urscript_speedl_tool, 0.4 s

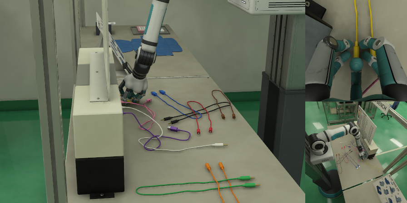R -97 699 1892, -28 88 38, 90 38 -21, 28, tips 0 -25 147, 23 -8 147, 12 16 147, 13 -17 93, -19 -6 146. Base. Camera 716, 0 35 94, 100 0 0

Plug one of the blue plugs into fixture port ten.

speedl(in_tool([-0.004, 0.005, 0.009, 0.00, 0.00, 0.01]), a=5)
rq_move(209)
set_thumb([0.000, 0.000, 0.000])
set_index([0.000, 0.000, 0.000])
set_middle([-0.003, 0.005, 0.001])
set_ring([0.000, 0.000, 0.000])
set_little([-0.008, 0.002, 0.005])
set_base([0.000, 0.000, 0.000])
